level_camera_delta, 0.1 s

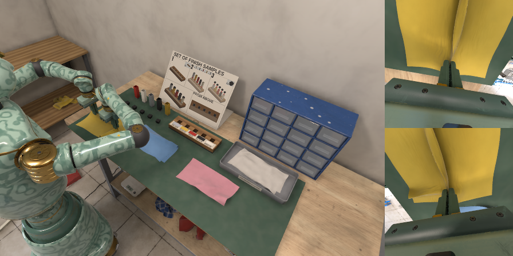R -354 843 811, 0 100 0, 62 0 79, 2. L -486 842 909, 1 100 1, -61 1 -79, 2. Base. Camera 884, 3 72 69, 100 -5 0

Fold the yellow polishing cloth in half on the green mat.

R498489499500500500503 L499490499500500500501 B500500500
